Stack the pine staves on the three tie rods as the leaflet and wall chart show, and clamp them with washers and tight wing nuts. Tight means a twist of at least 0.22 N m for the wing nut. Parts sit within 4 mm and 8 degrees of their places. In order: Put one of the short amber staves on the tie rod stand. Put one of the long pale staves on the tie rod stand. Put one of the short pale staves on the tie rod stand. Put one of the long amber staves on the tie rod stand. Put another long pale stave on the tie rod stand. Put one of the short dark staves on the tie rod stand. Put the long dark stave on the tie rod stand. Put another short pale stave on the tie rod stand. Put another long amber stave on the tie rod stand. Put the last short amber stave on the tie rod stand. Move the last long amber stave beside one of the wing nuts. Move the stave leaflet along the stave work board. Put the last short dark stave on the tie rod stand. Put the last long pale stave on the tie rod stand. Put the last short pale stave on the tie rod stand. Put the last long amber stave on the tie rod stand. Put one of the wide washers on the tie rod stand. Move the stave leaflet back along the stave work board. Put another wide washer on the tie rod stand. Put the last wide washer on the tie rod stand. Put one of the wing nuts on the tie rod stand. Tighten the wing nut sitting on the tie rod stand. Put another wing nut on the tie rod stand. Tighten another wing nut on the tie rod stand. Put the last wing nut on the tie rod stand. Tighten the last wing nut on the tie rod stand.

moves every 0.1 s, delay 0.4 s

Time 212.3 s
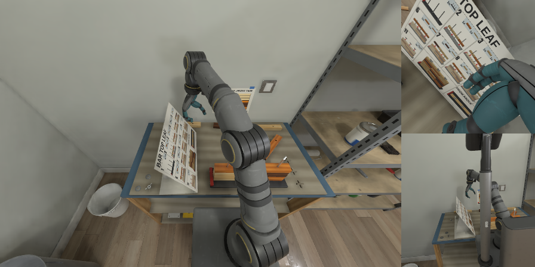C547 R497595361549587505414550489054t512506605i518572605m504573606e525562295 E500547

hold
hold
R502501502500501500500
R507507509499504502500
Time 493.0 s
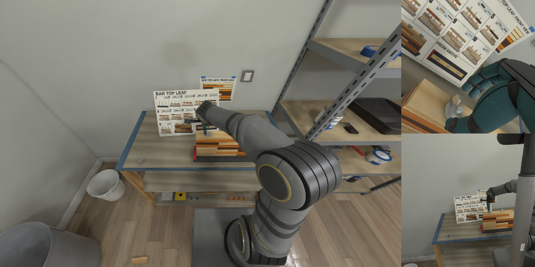C547 R508620366500600499509501600042t513512604i518566605m503567605e538550273 E500547

R502499499500444502500
R501499499499440502500e526513537
R502499500499438502500
R503498500499437502500
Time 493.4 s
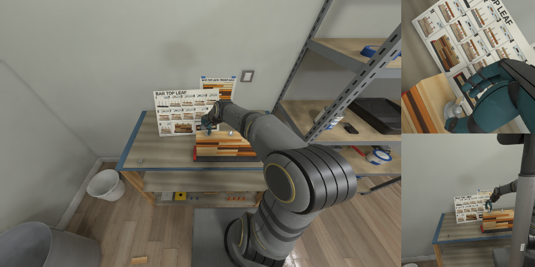C547 R509620366502600500447501585042t513512604i518566605m503567605e542550272 E500547

R504498500499437502500
R504499500499438501500
R504500501499438501500
R504501501499449501500
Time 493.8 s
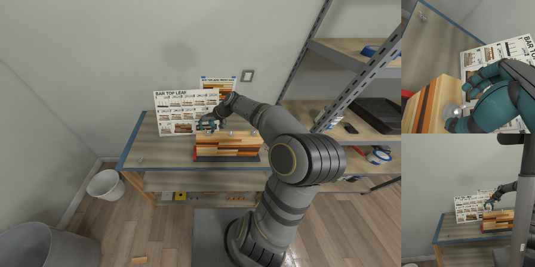C547 R509620365502600500405501531042t513512604i518566605m503567605e550555285 E500547

R503501500499468500500
hold
R501499499
hold
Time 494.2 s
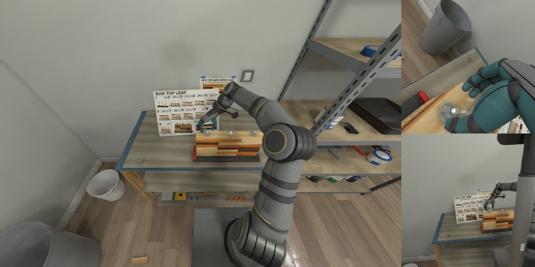C547 R510619365500600501405501470042t513512604i518566605m503567605e553563298 E500547

hold
hold
hold
hold
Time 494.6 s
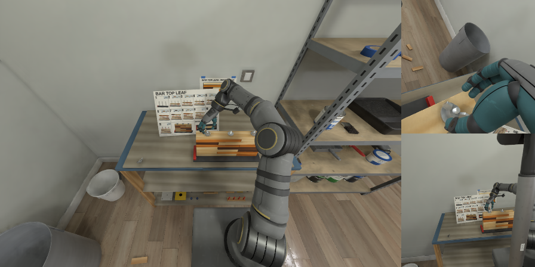C547 R511620365501600500412501452042t513512604i518566605m503567605e552569305 E500547

R500499499
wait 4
R500504501t500506500i500494500m500494500
R500507502500500501500t500511500i500489500m500489500
R500510502t500512500i500488500m500488500
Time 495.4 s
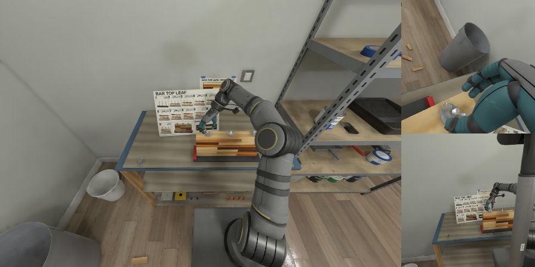C547 R510620365501600500412501452042t513512604i518566605m503567605e552569305 E500547

R501509502500502501500t500510500i500494500
R501506500500513500500t500503500i500494500m500494500
R500503499500526500500t500503500
R499500498500535500500t500501499i500497499m500499499
R499500498500539500500t501510497i500493497m500496498
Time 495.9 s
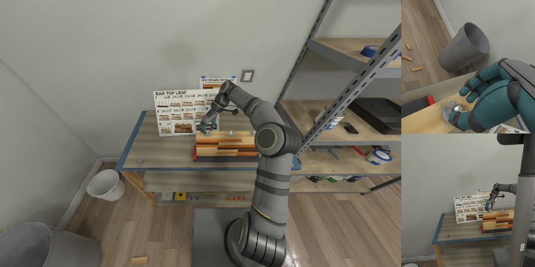C547 R510622365500600500412500452019t513524604i518555606m503555605e553570305 E500547

R499499499500540500500t500501500i500499500m500499500
R499499500500540500500t501506499i500496500m500497500
R498499500500540500500t502513496i499493498m501496499
R498500500500539500500t503515495
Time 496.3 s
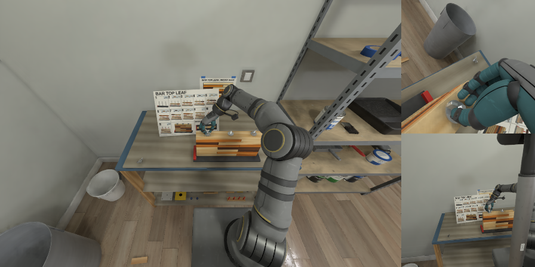C547 R510623365500600500401500484012t513526604i518550604m503552604e554563298 E500547

R498500501500540500500t505512496i500497498m500496498
R497500501500540500500t507508498i500502501m499496498
R497500502500540500500t508505499i501504502
R498499502501540500500m499496499
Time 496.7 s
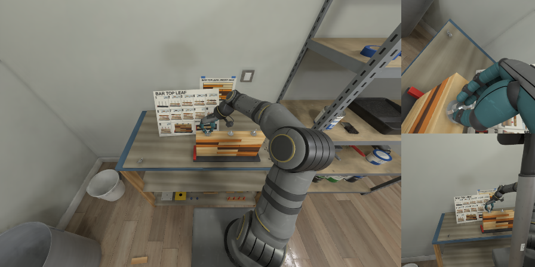C547 R509623365500600500404500529009t508527604i517543603m504552605e551556287 E500547

R498499502501540500500t509506499i500502501
R499499502501540500500t509506499i500502500m499497499
R499500503500540500500t509505499
R499500503500538500500t506505500i500502500m500497499
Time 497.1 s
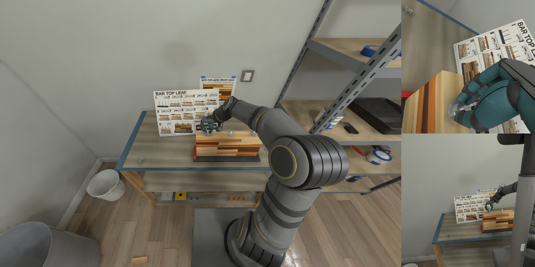C547 R509623365500600499427501568011t507525604i518546604m504553605e545551278 E500547

R500500502500528500500t507506499
Rt508510498i500498499m499495498
R501500501
R501500501500502500500
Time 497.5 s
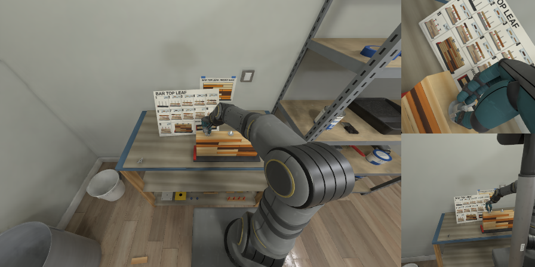C547 R509623366500600500459500591013t506525604i518547604m504553605e542550273 E500547

Rt510511498i500499500
hold
R501500501500509500500i500499500
R501500501500522500500
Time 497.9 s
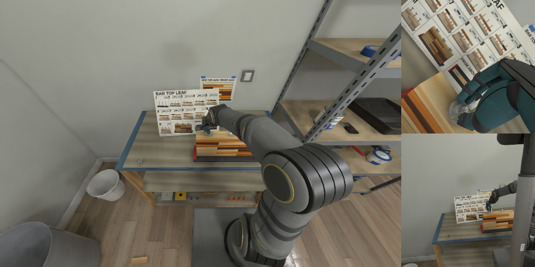C547 R508623366500600500476500597012t503525603i518546603m504553606e540550271 E500547

R501500502499535500500
R501500503500542500500
R502500504501538499500t511509499i500501500
R502500503501525499500
hold
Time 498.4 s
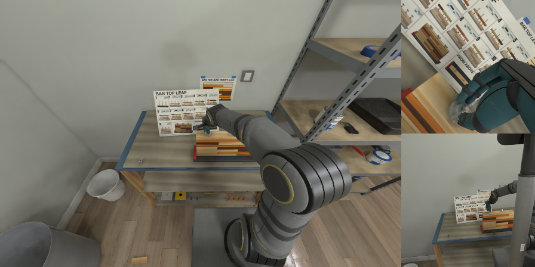C547 R508623366500600500489500599012t502526603i517545603m504554606e540550271 E500547

hold
Rt512508500i500499501
Ri500501501m499495499
R502499500500503500500t511508500
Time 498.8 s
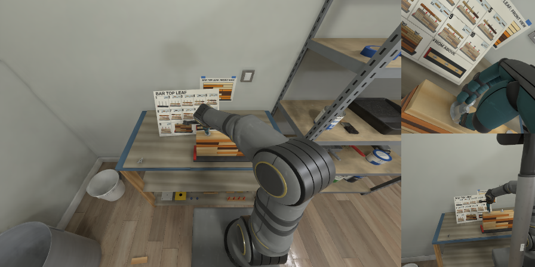C547 R508623367500600501526499597012t501526603i518545603m504554606e538550274 E500547

R502500501499514500500t511505500i500503500m499497499
R502500502499526500500t510501501i500507501m499500499
R502500502499535500500t512497501i500509501m499501499
R503500502500537500500t514497502m498502499
R503500501500528499500t518497503
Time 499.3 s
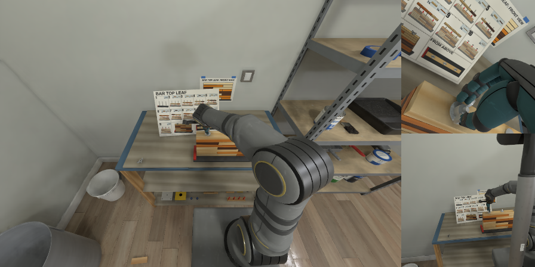C547 R508623367500600501530499595012t500526603i518547604m505554606e537551275 E500547

R504500500500517499500t525496504m496502500
Rt530496504
R504499498t534496504m495503500
Rt537496504m494503501
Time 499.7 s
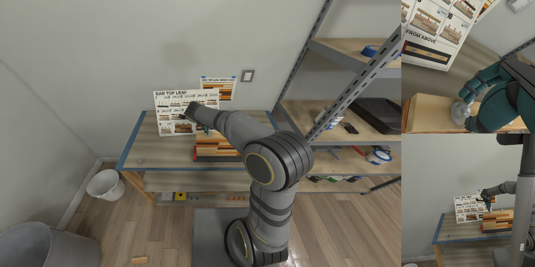C547 R508623368500600500562500579015t492527600i518555605m507554605e535553282 E500547

Rt540496503m494504500
R504499497500498500500t540491503i500506500m494508500
R504499496500487500500t541485503i500511501m493515500
R504499495500471500500t539478503i500515501m492520500
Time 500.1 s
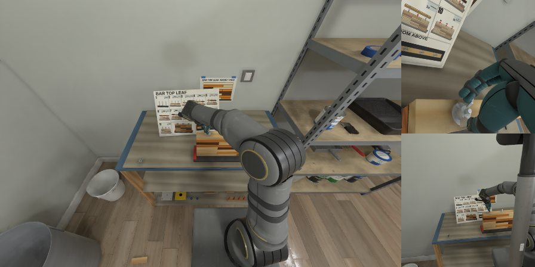C547 R508623368500600500564500577015t491527600i518555605m507554605e534554283 E500547

R503498495499455499500t538476502m490523500
R503494496500455499500t536476501m490525499
R504489499501469499500t515491499m489520498
R500487500t493502501m502500500
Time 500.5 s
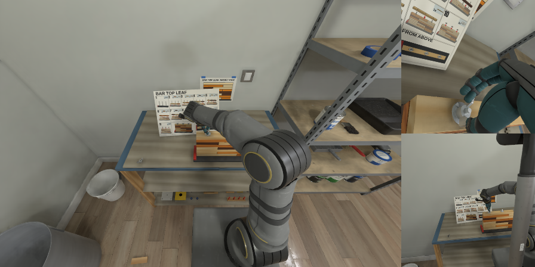C547 R508623368499600500555500583021t494525600i518561605m507555604e535553281 E500547

R499490500t487505502m505492502
Rt489505501m506490502
Rt493503500m504494501
Rt496502500
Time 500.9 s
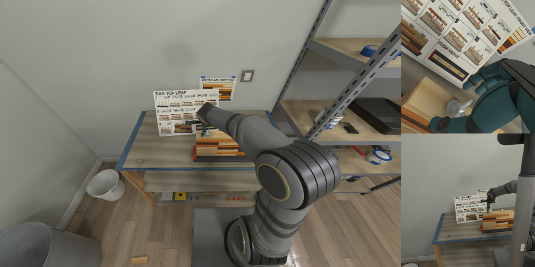C547 R508621367500600500512500599061t526502603i518570606m496581603e538550272 E500547

hold
hold
hold
R502500501
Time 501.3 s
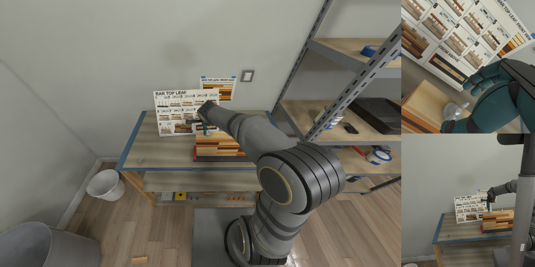C547 R508620367500600500512500599051t514507604i518570606m503571605e538550272 E500547

hold
hold
R501500501
R501500501
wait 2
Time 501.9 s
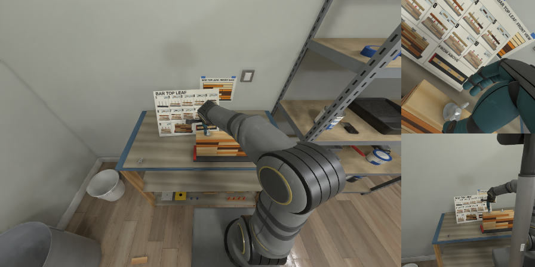C547 R508620367500600500512500599050t513508604i518570606m503571605e538550272 E500547

R500487500500497500500t499501500i500502499
R498474499500494500500t500508500i500498499m500498500
R492463495500488500500t499503500i500499499
R484463490500483500500t500505500i500497500
R476477484500479500500t500499500m500499500
R471493481500477500500
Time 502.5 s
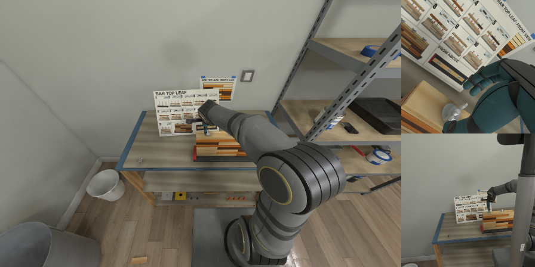C547 R508618367500600500511500599050t513508604i518571605m503571605e538550272 E500547

R469509480500476500500
R471517481500476500500
R473522482500476500500
R475524484500477500500
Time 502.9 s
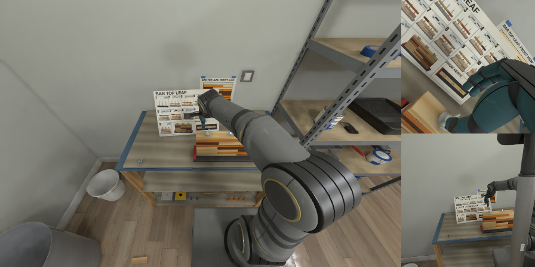C547 R501608362500600500488500599044t513512604i518568605m503569605e538549266 E500547

R475525484499477501500
R476526485499477501500
R475527484499476501500
R474528484500476500500
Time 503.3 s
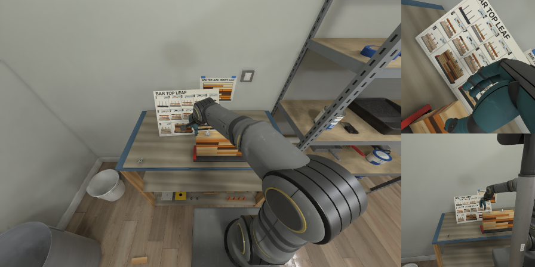C547 R492614356501600501461500592044t513511604i518568605m503569605e538549264 E500547

R471530484500476500500
R467532484500477500500
R462535484500481500500
R456538484500486501500
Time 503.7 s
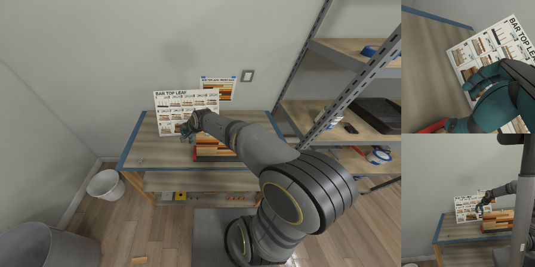C547 R484622351500600500441500581044t513511604i518568605m503569605e538549267 E500547

R451538486500492501500
R447538488
R444535494
R442533499
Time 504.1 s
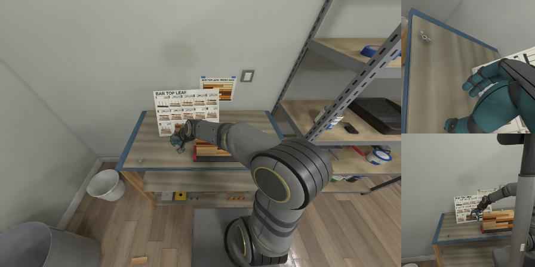C547 R473633346501600500423500563044t513511604i518568605m503569605e536550274 E500547

R440528506
R439524511
R439520516501500500500
R439517520
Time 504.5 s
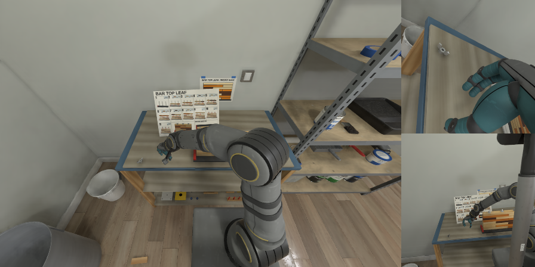C547 R455646342500600499420500559044t513511604i518568605m503568605e529555284 E500547

R439516522
R442515523
R452517519
R465517515
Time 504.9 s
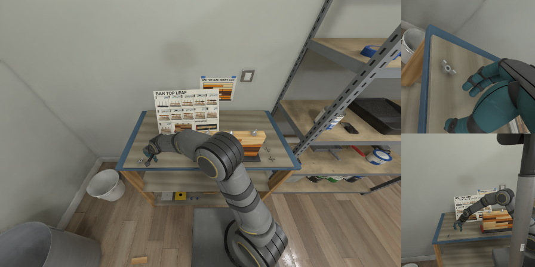C547 R432655346501600499419501559044t513511604i518568605m503568605e509568292 E500547

R480513509
hold
hold
hold
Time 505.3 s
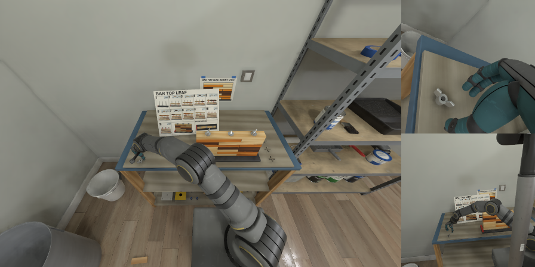C547 R416660352501600499419501559044t513511604i518568605m503568605e499581295 E500547

hold
R501507500500501501500t500505500i500495500m500495500
R500515499500503501500
R500522499i500495500m500495500
R500523499t500503500i500498500m500499500
